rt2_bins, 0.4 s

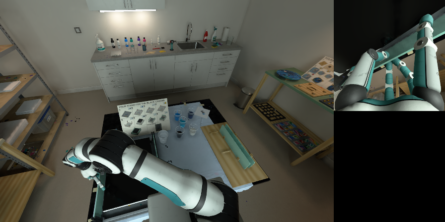R 411 511 118, 3 -14 -99, -2 99 -14, 11, tips 0 -14 146, 96 -31 143, 8 10 147, -8 10 146, -96 -31 142. Base. Camera 22 172 961, 70 -16 -70, -23 -97 0

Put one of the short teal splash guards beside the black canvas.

0 128 127 144 128 128 128 230 128 129 128 136 125 121 128 128 128 128 128 128 120 125 122 128 128 128
